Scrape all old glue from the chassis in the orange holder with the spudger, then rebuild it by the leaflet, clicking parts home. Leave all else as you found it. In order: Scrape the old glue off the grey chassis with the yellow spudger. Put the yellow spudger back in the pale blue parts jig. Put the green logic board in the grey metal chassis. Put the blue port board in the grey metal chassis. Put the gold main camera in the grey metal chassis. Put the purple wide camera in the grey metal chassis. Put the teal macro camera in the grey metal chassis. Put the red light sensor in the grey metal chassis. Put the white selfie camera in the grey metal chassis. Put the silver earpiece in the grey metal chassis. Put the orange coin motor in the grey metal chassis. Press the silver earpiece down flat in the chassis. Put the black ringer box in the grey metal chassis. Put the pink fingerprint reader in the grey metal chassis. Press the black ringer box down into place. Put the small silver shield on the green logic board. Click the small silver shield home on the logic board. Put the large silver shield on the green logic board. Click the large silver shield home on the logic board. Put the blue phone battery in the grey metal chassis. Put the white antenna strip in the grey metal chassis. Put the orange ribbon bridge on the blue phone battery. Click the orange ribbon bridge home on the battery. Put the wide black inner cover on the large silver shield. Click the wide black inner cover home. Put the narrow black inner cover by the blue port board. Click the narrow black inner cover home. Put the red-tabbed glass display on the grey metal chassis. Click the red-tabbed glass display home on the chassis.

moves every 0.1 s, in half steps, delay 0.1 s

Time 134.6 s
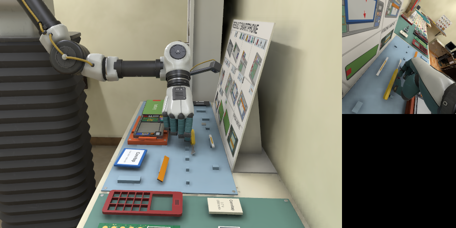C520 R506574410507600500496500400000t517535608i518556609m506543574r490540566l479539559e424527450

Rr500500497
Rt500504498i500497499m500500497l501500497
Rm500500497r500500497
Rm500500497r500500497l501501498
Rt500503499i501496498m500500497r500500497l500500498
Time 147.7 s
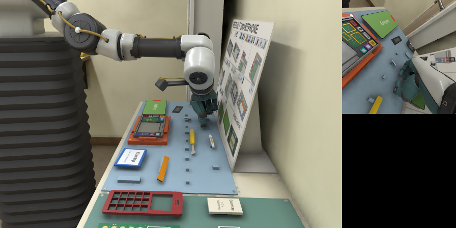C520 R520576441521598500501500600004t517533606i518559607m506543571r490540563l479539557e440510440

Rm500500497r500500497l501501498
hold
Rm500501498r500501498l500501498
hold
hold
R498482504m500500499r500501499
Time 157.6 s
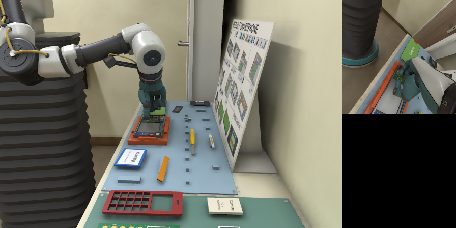C520 R479570438501599483503517598013t517529606i516570612m506544574r490540566l479539560e402525420

R515458511501556478500i501498497
R527472516498560476500i502493495
R535486518496562476500i501493496
R539494518492564476500
R539498516489562479500
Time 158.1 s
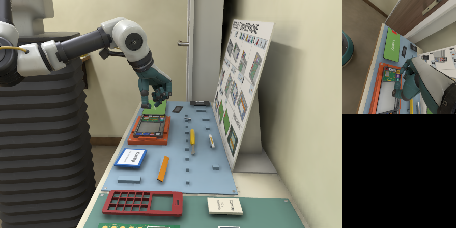C520 R486562440510597479556512582015t517527607i517568608m506544574r490540566l479539560e392528422

R539500518487562479500
R539500518485562481500i500499500
R539500518483564483500
R539500518479564485500
R541500517477562489500
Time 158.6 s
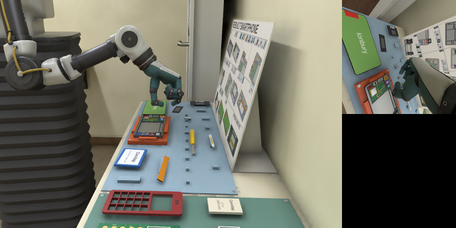C520 R495563443510593464591506541014t517527607i517567608m506544574r490540566l479539560e394539449

R545502519475562492500
R549504521476560494500
R545510521480550495500
R537518518484540497500
R521524509490522499500
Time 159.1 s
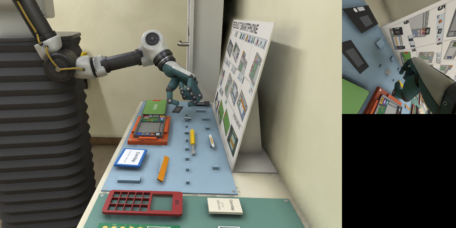C520 R506564447492583446599502487014t517527607i517567608m506544574r490540566l479539560e409535475

R506524504
R498516502
hold
hold
hold
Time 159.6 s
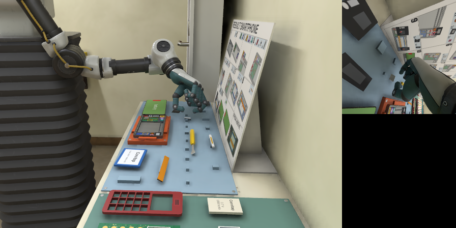C520 R509569447487581443598500478014t517527607i517567608m506544574r490540566l479539560e413533477

hold
hold
R496496500
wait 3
R498496502
hold
hold
R498506502500502500500
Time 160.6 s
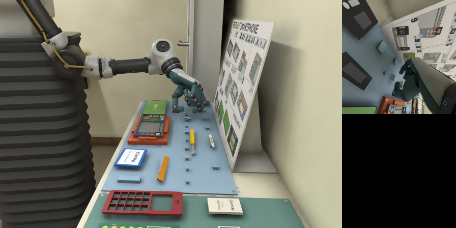C520 R509569447487581443598500478014t517527607i517567608m506544574r490540566l479539560e413534477

R500516500
R500520500
R498518502
R498512502
R498506502
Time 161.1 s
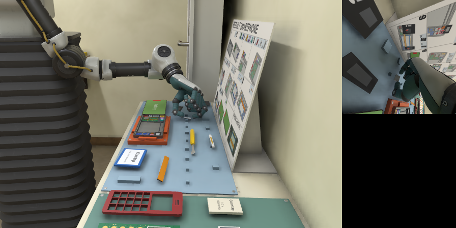C520 R509574447486581443597501477014t517527607i517567608m506544574r490540566l479539560e413534476

hold
R498498500t501505500i501495500
hold
Rt500504500i501495500
R498496502i501495500
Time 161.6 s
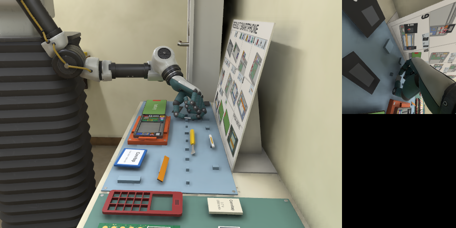C520 R509575447486581443597500477007t518531607i518562608m506544574r490540566l479539560e413534476

Rt500499500i500499500
Rt500500498i500498498l500500499
Rt500501498i500497498m500500497r500500497l500500497
Rt500503498i500495498
Rt500503499m500500497r500500497
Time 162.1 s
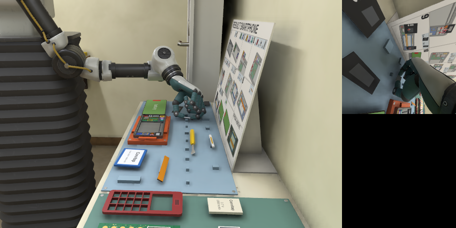C520 R509575447486581443597500477007t518530606i518561608m507544572r490540563l479540557e413534476

Rm500500497r500500497l500500498
Ri501495498m500500497l500500498
R498494502m500500497r500500497l500501498
R498480502
R496464500506500498500m500500497r500501498l500501498
